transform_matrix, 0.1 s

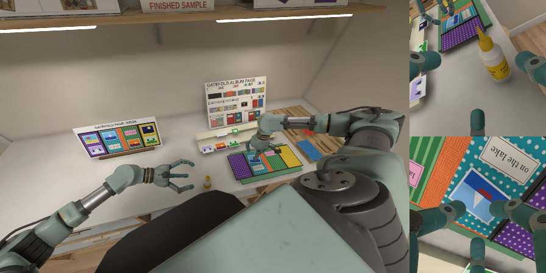R 332 -486 54, -2 -3 -100, 27 96 -4, 40, tips 0 -23 146, 20 11 147, -33 19 147. L 359 -106 119, -28 -88 -38, -96 28 6, 86, tips 0 51 146, 44 -25 147, -45 -26 147. Base. Head -29 49. Camera 94 -40 685, 58 -31 -75, -48 -88 0
right matrix: -0.963 0.268 -0.021 0.332 0.269 0.963 -0.035 -0.486 0.011 -0.039 -0.999 0.054; gripper: 0.040; thumb: 0.000 -0.023 0.146; index: 0.020 0.011 0.147; middle: -0.033 0.019 0.147
left matrix: -0.048 -0.959 -0.281 0.359 -0.382 0.277 -0.881 -0.106 0.923 0.065 -0.380 0.119; gripper: 0.086; thumb: 0.000 0.051 0.146; index: 0.044 -0.025 0.147; middle: -0.045 -0.026 0.147
base: 0.000 0.000 0.000
head: -0.498 0.850

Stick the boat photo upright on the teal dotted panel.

right matrix: -0.964 0.267 -0.004 0.336 0.267 0.964 0.000 -0.487 0.003 -0.001 -1.000 0.054; gripper: 0.032; thumb: 0.000 -0.024 0.147; index: 0.020 0.012 0.147; middle: -0.022 0.013 0.147
left middle: -0.045 -0.026 0.146
